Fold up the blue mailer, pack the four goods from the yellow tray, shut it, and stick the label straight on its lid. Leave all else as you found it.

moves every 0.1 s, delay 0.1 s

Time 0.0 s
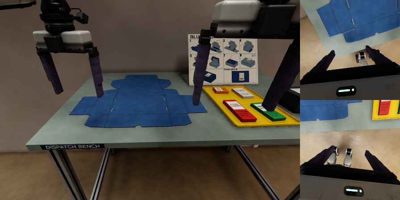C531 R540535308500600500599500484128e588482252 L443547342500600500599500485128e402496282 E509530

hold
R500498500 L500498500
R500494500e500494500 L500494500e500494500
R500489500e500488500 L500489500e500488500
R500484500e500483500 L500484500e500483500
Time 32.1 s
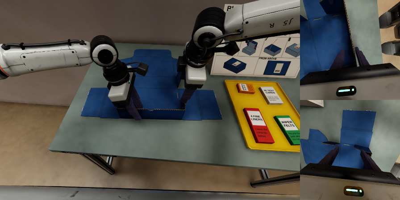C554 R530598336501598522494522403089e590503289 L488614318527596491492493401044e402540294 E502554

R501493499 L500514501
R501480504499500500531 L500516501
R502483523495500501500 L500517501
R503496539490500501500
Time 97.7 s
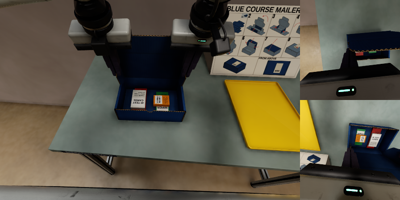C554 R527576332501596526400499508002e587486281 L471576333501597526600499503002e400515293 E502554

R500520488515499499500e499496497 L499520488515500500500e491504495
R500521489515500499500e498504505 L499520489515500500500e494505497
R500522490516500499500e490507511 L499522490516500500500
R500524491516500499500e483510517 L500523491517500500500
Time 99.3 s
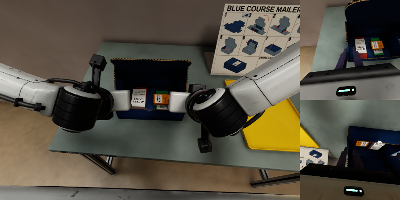C555 R526593321502575566400497506022e581494288 L471593322502575566600496502022e398525292 E502554

R522484483486499499500 L478485484486501502500
R537488495481500500516e565500463 L464485494481503503515
R539493516480500501500e564522470 L474470503485515506500
R535497536482499500532e539524484 L491452509490528509529
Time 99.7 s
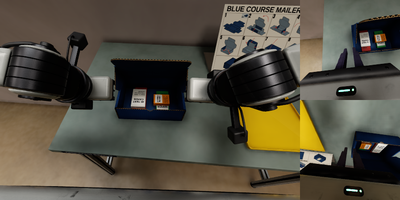C554 R537587317501588548400498506022e598490277 L460585317502587549600500496022e387519283 E502554

R528502547483498500500e511517501 L498445511492534511500
R520506551484498500519 L499445511493536512540
R510510550485499500500 L500448510494534511530
R503513548486499499515e471526535 L502452510494532510523
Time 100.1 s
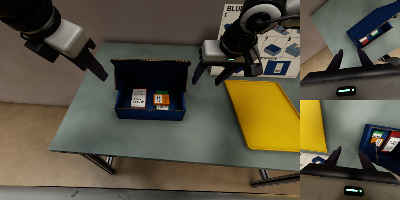C554 R548588338500597524400499504071e606499276 L459561322509593535584512446066e382509275 E502554

R498515542488498499500e467528534 L511464513494529510500
R495517535490499499500e464526530 L522478516495526509500
R492517533491499499516e457525528 L529486517496524508515
R480522525493499500500 L536492519496527509500
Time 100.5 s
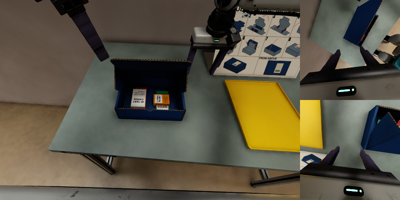C555 R548593354500600506400500503086e592510291 L464547327509597524555515418081e392502282 E502554

R464529515 L544497524495532510514
R469524507 L550500526495530510500
R487510502 L551501525497525508515e570495518
R498501500 L552501525499515505500e569497510
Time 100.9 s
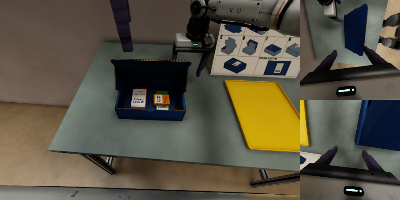C555 R536604361499600499400499502102e575520299 L483545337503599512512511401110e418499294 E502554

L551500526e567500503
L535501519502501500500
L513501509
hold
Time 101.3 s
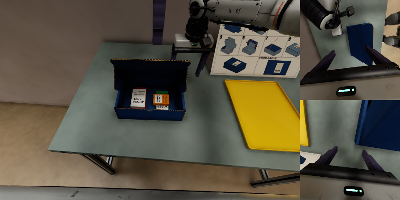C555 R535604361500600500400500502102e574520299 L504545347500600509497509400125e445498297 E502554

hold
hold
hold
L500519502
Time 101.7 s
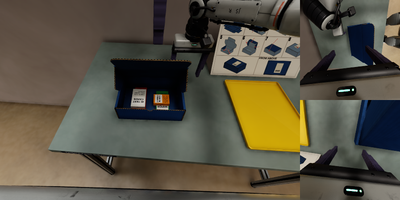C555 R536604361500600500400500502102e574520299 L503545347500599510498510401125e445498297 E502554

L500537502500501500500
L500532495
L500518487
L500516477502500500500
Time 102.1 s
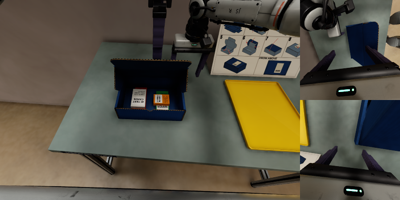C555 R536604361500600500400500502102e574520299 L503557346500599510497510401125e442504299 E502554

R497500499 L499522472503500499500e477502501
R479503499 L499527472502500499500
R460506498 L498529474502500500500
R452507494 L498531477502500500500
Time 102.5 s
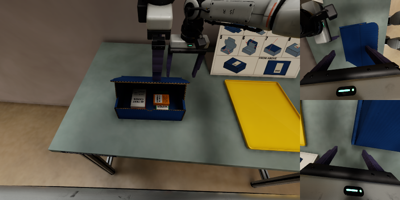C554 R529605361500600500400500502102e572521299 L503567334501599515497515401125e432505300 E502554

R457505490 L499533480502500500500
R474503493 L500534483502500501500
L500536486502500501500e498512503
L500537490502501500500e499512503
